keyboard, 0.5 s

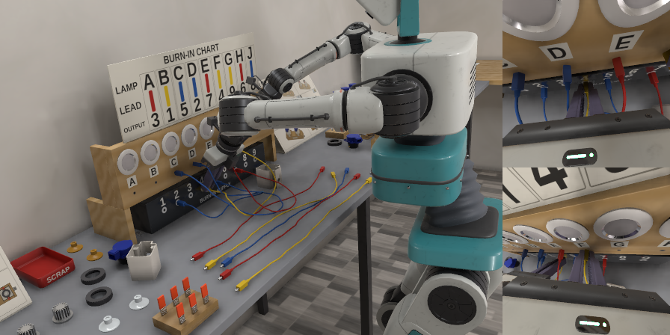R -113 461 1465, -67 74 7, 54 42 73, 11. L -194 549 1354, -47 81 35, 60 0 80, 11. Base. Camera 1393, -4 35 94, 99 11 0

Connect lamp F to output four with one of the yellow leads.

R> d3 r3 s1 z15 L> d2 r4 s2 z15
